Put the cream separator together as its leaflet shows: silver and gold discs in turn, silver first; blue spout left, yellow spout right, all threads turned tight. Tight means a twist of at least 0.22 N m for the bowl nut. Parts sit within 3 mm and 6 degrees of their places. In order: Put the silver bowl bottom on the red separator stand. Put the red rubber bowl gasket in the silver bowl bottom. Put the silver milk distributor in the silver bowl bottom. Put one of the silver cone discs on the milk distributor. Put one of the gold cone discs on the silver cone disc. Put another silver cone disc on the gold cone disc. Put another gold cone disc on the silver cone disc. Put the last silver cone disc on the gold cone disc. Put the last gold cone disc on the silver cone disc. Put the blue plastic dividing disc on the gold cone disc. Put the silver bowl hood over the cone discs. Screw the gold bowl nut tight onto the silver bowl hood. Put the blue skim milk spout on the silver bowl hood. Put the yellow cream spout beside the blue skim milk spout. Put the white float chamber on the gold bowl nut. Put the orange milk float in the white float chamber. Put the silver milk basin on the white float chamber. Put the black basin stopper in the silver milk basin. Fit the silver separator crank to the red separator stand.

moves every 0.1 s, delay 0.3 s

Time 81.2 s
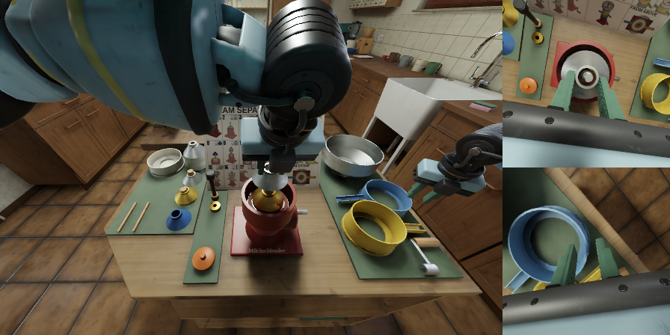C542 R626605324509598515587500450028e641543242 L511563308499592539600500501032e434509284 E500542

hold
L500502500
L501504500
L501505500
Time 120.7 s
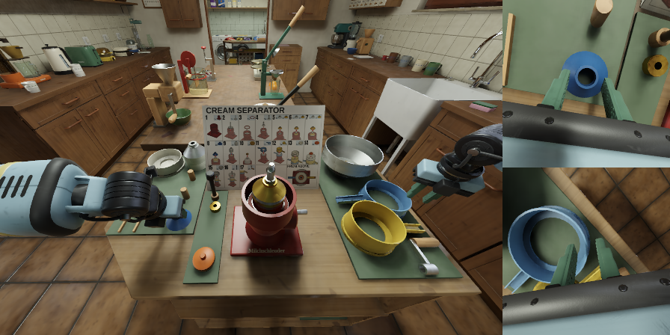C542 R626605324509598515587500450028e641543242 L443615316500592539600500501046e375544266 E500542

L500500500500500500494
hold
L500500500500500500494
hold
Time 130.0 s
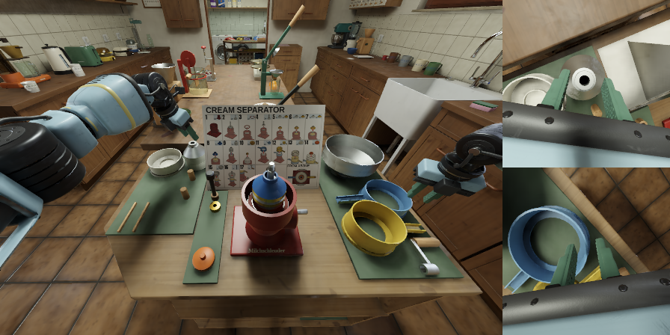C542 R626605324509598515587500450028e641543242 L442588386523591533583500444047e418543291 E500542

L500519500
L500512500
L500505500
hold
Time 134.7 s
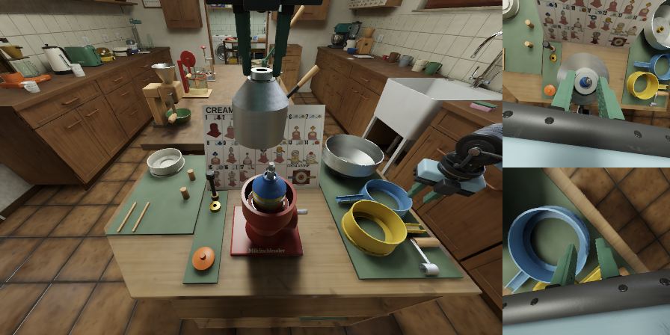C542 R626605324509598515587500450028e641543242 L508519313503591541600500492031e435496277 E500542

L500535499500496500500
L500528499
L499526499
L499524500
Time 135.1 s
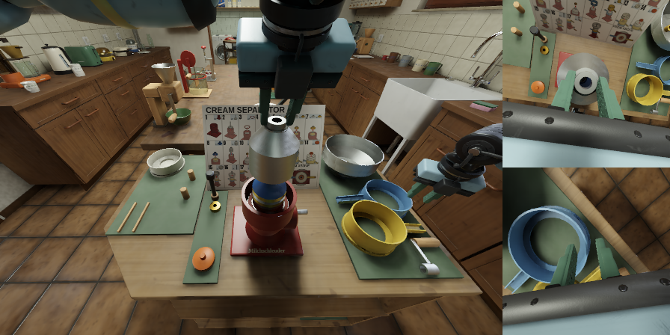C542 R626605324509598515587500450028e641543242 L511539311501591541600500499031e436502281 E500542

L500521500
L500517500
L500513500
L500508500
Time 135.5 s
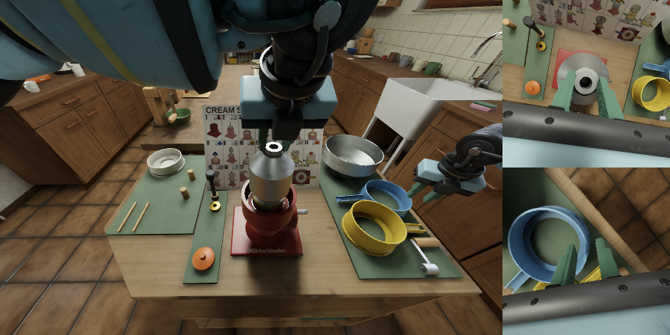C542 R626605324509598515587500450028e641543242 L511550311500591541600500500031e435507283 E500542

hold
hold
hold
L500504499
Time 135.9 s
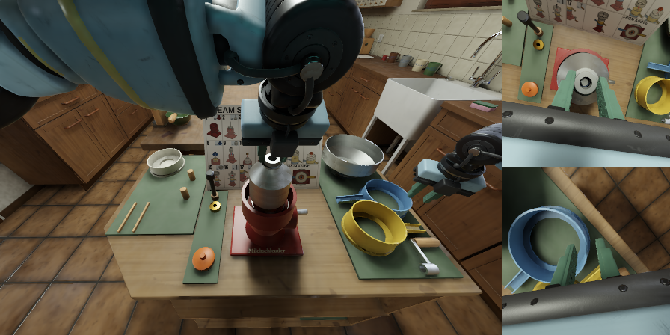C542 R626605324509598515587500450028e641543242 L511555311500591541600500500031e434509284 E500542

L500509498499499500500
L500510499
L500509500
L500507500
L500506500
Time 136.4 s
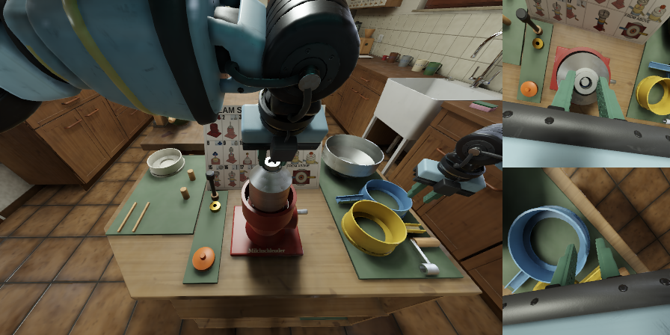C542 R626605324509598515587500450028e641543242 L511558310500592540600500501031e435510285 E500542

hold
hold
hold
L500502500
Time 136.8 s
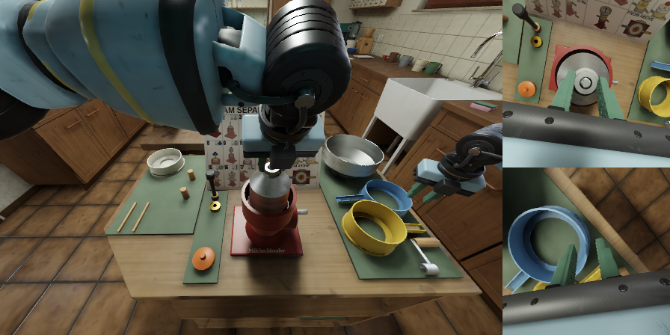C542 R626605324509598515587500450028e641543242 L511561310500592540600500501031e434511286 E500542

L500505500
hold
hold
L500502500
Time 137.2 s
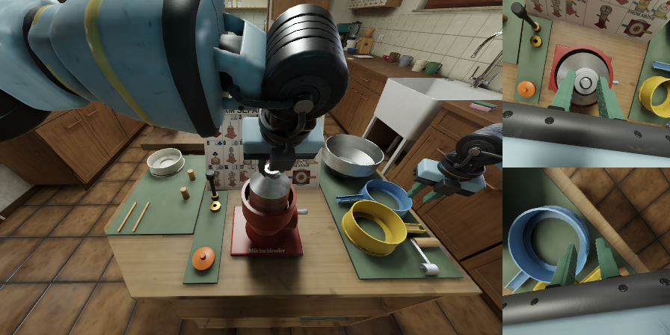C542 R626605324509598515587500450028e641543242 L511562310500592540600500501031e435512286 E500542

hold
L500502500500500501515
hold
hold
hold
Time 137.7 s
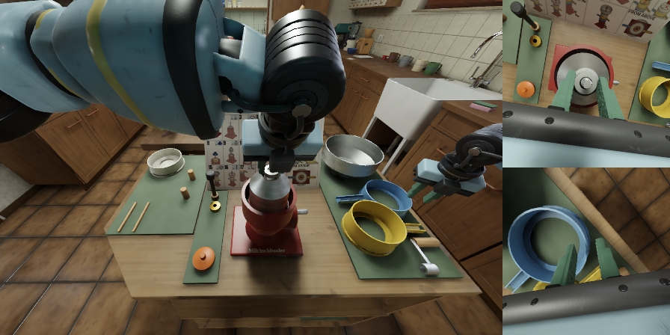C542 R626605324509598515587500450028e641543242 L511562310500591540600500501035e435512286 E500542

L500499500
L500493500
L500486500
L499476500499498500500
L496468501497495500500
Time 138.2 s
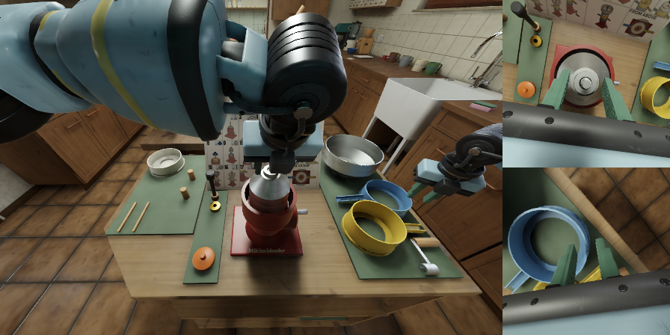C542 R626605324509598515587500450028e641543242 L511562310499592540600500501046e435512286 E500542

L491467503496494500500
L484475506495493499500
L477496510495491499500
L472519513494490499500
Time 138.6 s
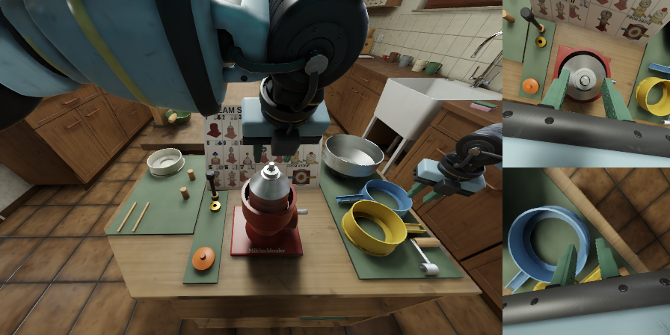C542 R626605324509598515587500450028e641543242 L510550311497593538600500506046e435507283 E500542

L470534513493490499500
L472539512494490499500
L473541511494489499500
L474541511494489498504
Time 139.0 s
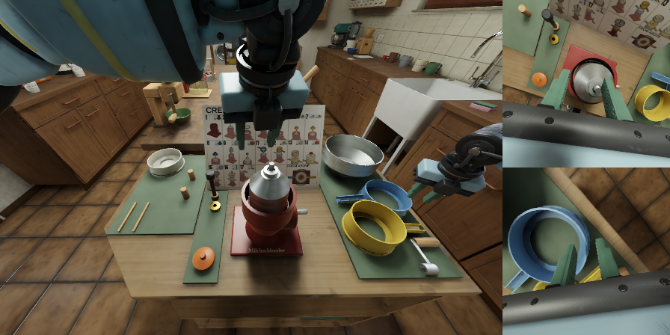C542 R626605324509598515587500450028e641543242 L499552315495596529598500519046e426511285 E500542

L474542511494489498500
L474542511493489497500
L475542511494489497500
L476542510494489497500
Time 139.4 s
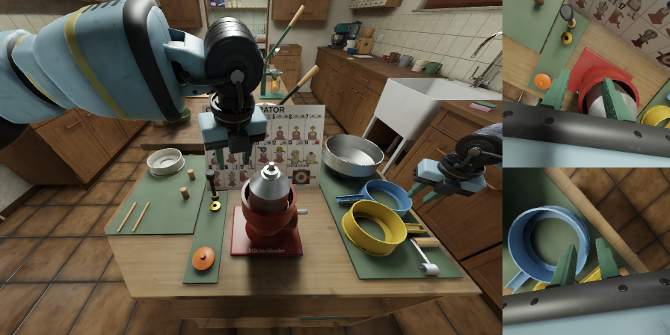C542 R626605324509598515587500450028e641543242 L487570320493598519594500535050e417522287 E500542

L479543509494489497500e484524499
L481545508494490497500e487524499
L485544506495490497500e490522499
L490541504496491497500
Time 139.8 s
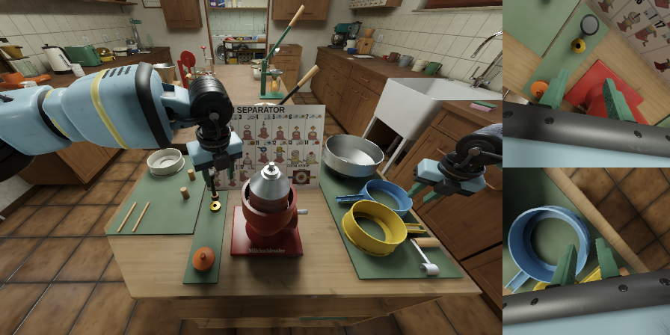C542 R626605324509598515587500450028e641543242 L477589325496600508586500551050e409534288 E500542

L494530502498495498500
L498519501
L500512500
L500509500500500500500
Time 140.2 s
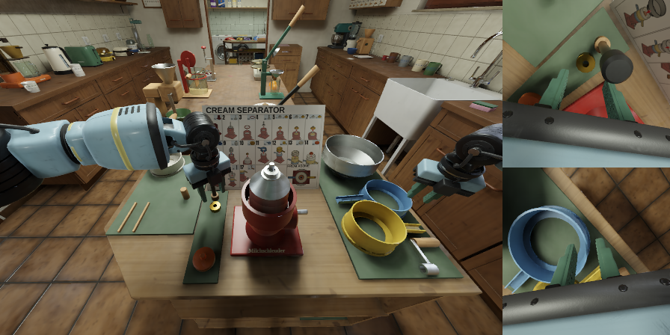C542 R626605324509598515587500450028e641543242 L471608327499600500578500562050e406543288 E500542

hold
hold
hold
L500507500
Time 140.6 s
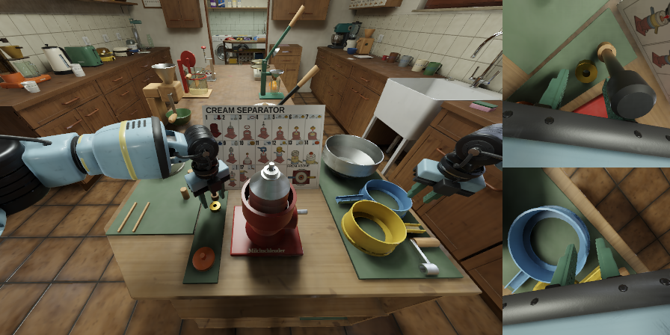C542 R626605324509598515587500450028e641543242 L470613328500600500578500562050e406545288 E500542

L500513500
L500515499
L500513500
L500510500
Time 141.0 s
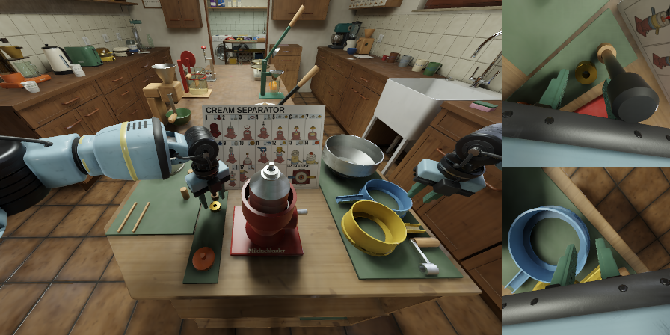C542 R626605324509598515587500450028e641543242 L470615328500600500578500562050e406547288 E500542

L500507500
L500504500
hold
hold
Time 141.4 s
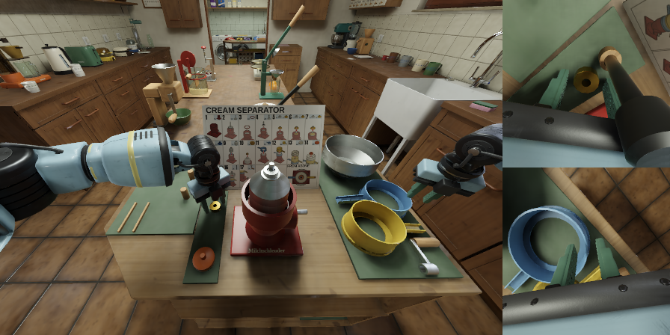C542 R626605324509598515587500450028e641543242 L470620328500600500578500562050e407549288 E500542

L500499500500499499460
L500499500500499499460
L500500500500500500460
L500500500500501500490
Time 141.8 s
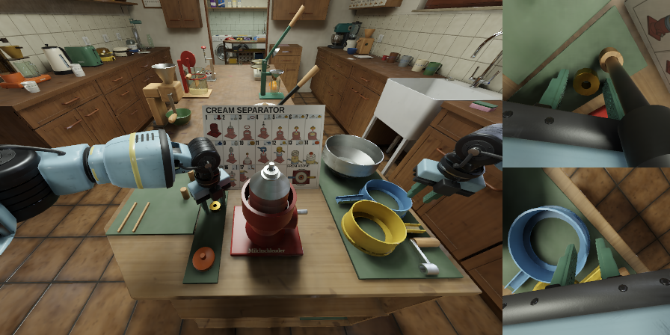C542 R626605324509598515587500450028e641543242 L470620328500600500578500562049e406549288 E500542

L500500500500500500490
L500500500500500500490
hold
hold
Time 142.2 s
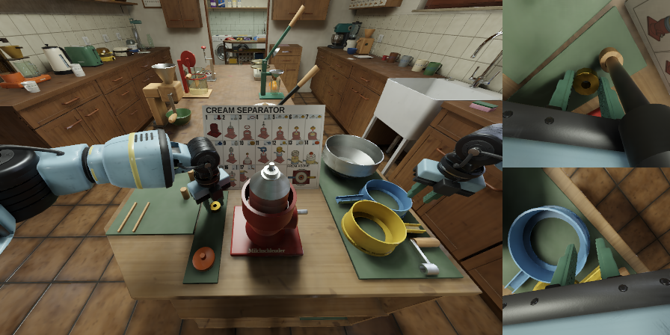C542 R626605324509598515587500450028e641543242 L470620328501600500578500563035e406549288 E500542

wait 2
L500494500
L500486500
L500474500
L500464500500499500500
L502456500500497500500
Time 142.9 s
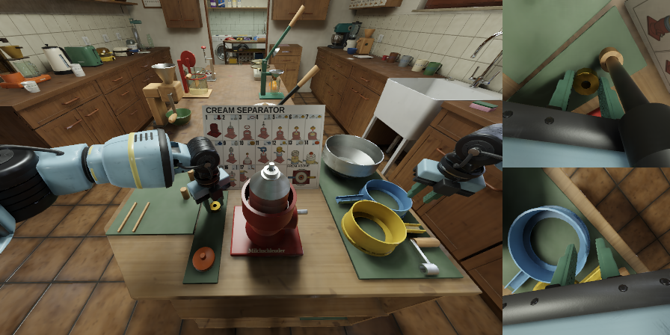C542 R626605324509598515587500450028e641543242 L470618328501600500578500562035e406548288 E500542

L504452498500495500500
L507451497500494501500e505472499
L511452495499493501500
L515453493499493500500
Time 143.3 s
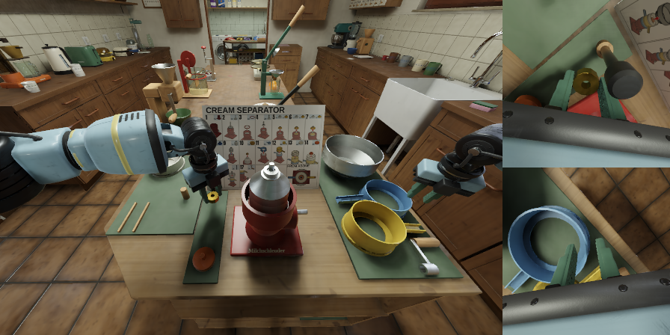C542 R626605324509598515587500450028e641543242 L471602327501600500576499565035e405539287 E500542

L519455492500494500500
L523457491500494500500
L527460489500493500500
L530462487500493500500
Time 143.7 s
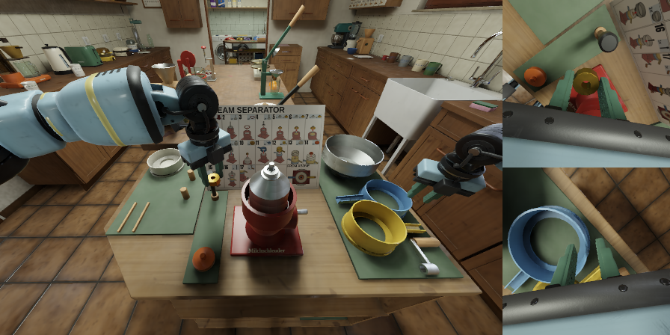C542 R626605324509598515587500450028e641543242 L476581325500600500569500572035e410528287 E500542

L531464486500494500500
L532465486500494500500
L533467485500493500500
L535470484500493500500
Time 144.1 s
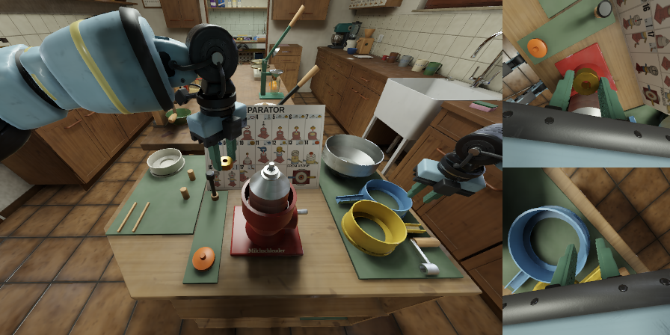C542 R626605324509598515587500450028e641543242 L488563320500600500562500579035e421519287 E500542

L535477485500494500500
L528492488500495500500
L519507492500496500500
L510512496
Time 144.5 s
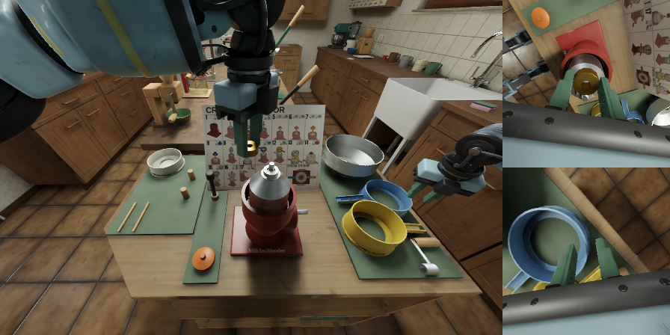C542 R626605324509598515587500450028e641543242 L503549313500600500553500585035e435511286 E500542

L504511498
L501509499
L500507500
L500504500
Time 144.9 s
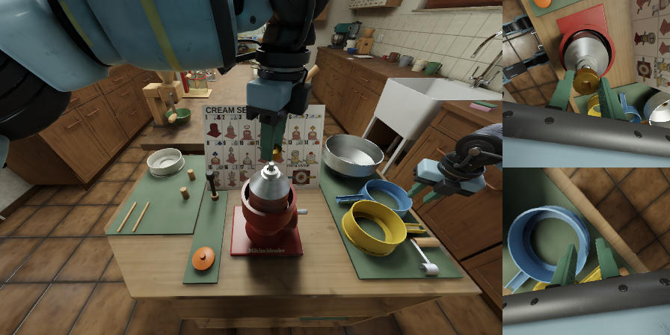C542 R626605324509598515587500450028e641543242 L511551310500600500549500587035e439512286 E500542

hold
hold
hold
L500501501
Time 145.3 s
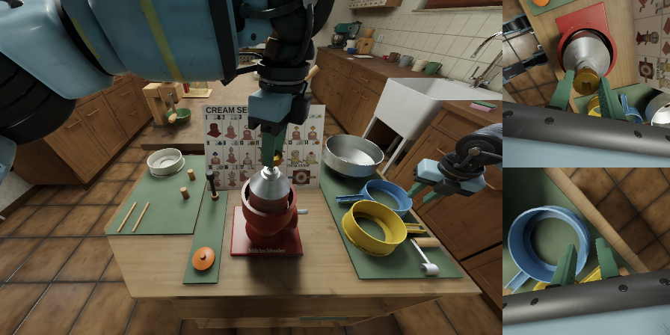C542 R626605324509598515587500450028e641543242 L511554309500600500549500587035e439513286 E500542

L499502501
L499502500
L500502500
L500503500
L500504500
L500504500
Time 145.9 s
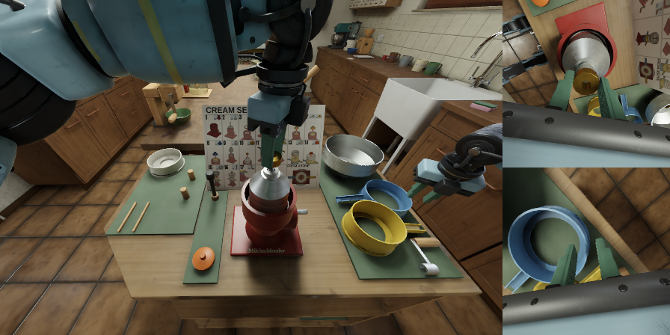C542 R626605324509598515587500450028e641543242 L511555310500600500549500587035e439513287 E500542

L500504500
hold
hold
hold
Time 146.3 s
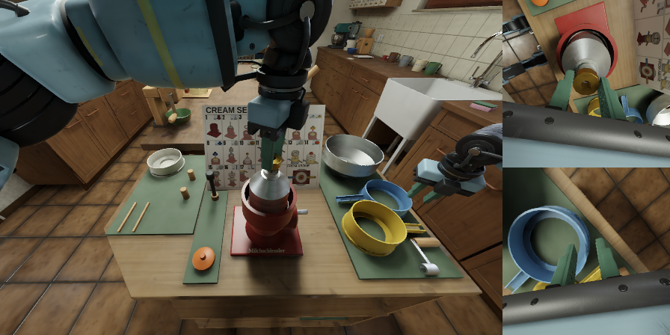C542 R626605324509598515587500450028e641543242 L511556310500600500549500587035e438514287 E500542

L500502500
L500505500500503500500
L500504500500522500500e500502501
L500501500500543500500
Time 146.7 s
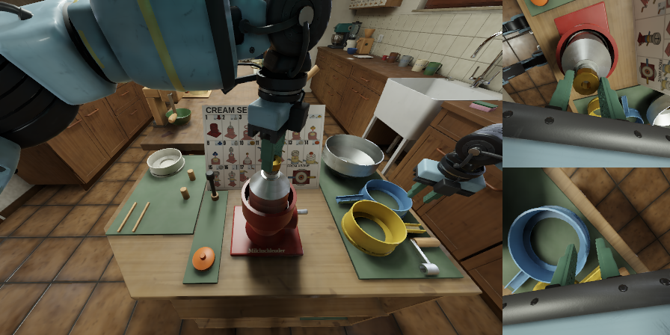C542 R626605324509598515587500450028e641543242 L511557310500600500549500587035e438514287 E500542

L500501500500553500500
L500501499499554500500
L500501499499554500500
L500501499499554500500
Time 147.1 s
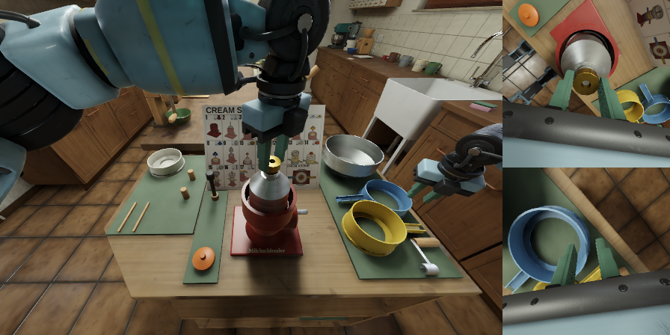C542 R626605324509598515587500450028e641543242 L511558310500600500587500549035e438517288 E500542

L500501499499554500500
L499501499499554500500
L499501499499554500500
L499501499499554500500
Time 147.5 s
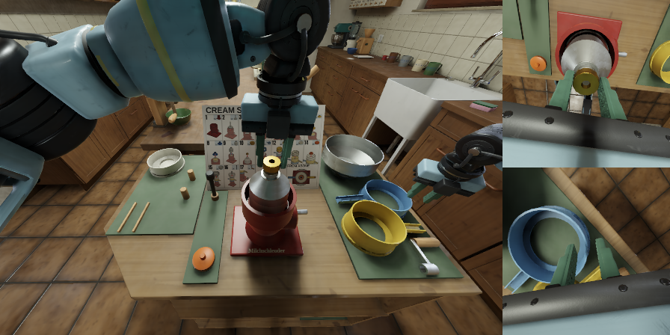C542 R626605324509598515587500450028e641543242 L511558310500600500595500470035e439521290 E500542

L499501499499554500500e500496499
L500501499499554500500
L500501499499554500500
L500501500499554500500e502502501
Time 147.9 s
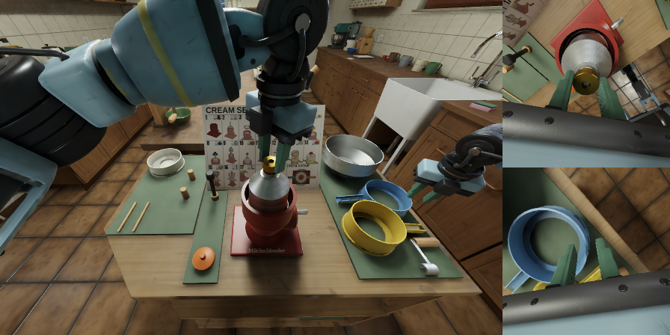C542 R626605324509598515587500450028e641543242 L511558310500600500543500410035e439522290 E500542

L500501500499554500500e499494498
L499501500499554500500
L499501500499554500500
L499501500498554500500e500500500
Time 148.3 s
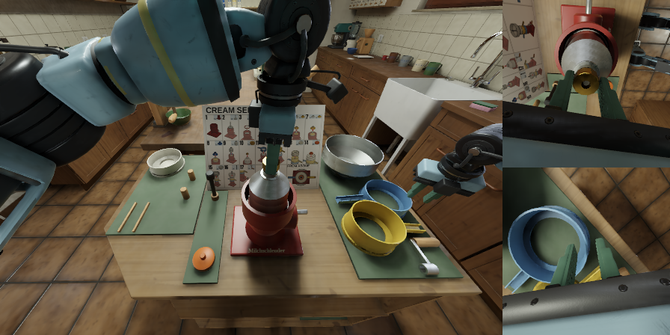C542 R626605324509598515587500450028e641543242 L511558310500600501464501407035e439522290 E500542

L499501500498554501500e500494498
L499501500499553501500
L499501500499553501500
L499501500499554501500e502500500
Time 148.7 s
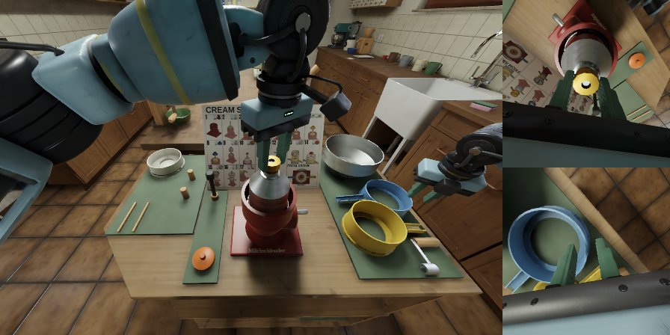C542 R626605324509598515587500450028e641543242 L511558310501600500407501463035e439522290 E500542

L499501500499554500500e500496499
L499501500500554500500
L500501500500554500500
L500501500499550500500e502503501
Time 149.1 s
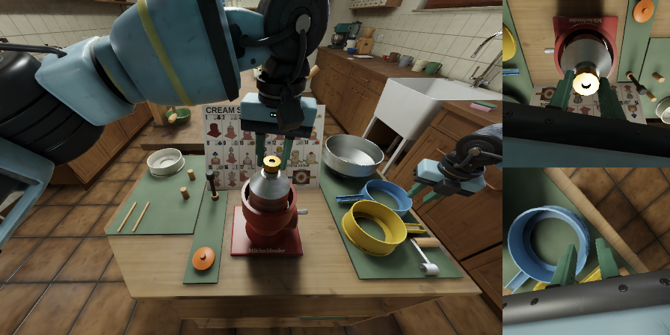C542 R626605324509598515587500450028e641543242 L511558310501600500409501542035e439522290 E500542

L500501501499531500500
L500501500500511500500
hold
hold
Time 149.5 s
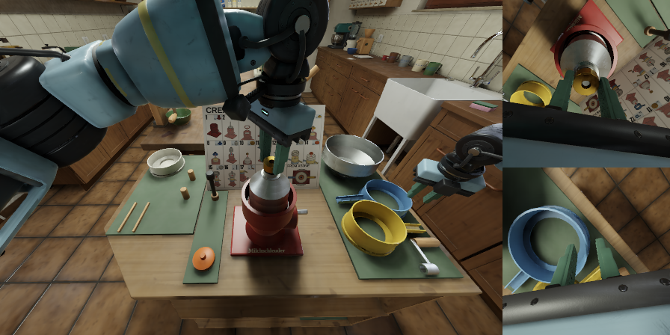C542 R626605324509598515587500450028e641543242 L511558310500600500456500590035e439524291 E500542

L500501501500500500510
L500501501500500500509
hold
hold
